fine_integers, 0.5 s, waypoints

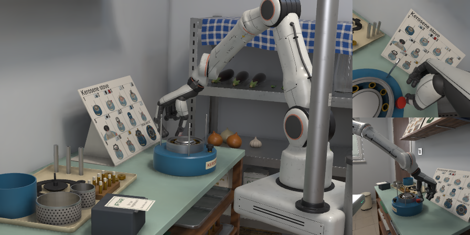R 671 -53 97, 0 1 -100, 93 36 1, 29, tips 17 42 176, 33 93 178, 9 93 178, -14 57 94, -31 56 85. Base. Camera -789 1433 607, 68 -70 -21, -72 -70 2
67090,-5306,9702,-17757,-25899,-167,2910,1700,4241,17605,3339,9269,17804,857,9292,17776,-1380,5721,9372,-3064,5577,8462,0,0,0

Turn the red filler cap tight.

66349,-6420,9512,-17739,-25880,-150,4152,2204,3028,17791,3337,9236,17806,854,9295,17773,-1387,5771,9323,-3055,5606,8436,2,-2,2
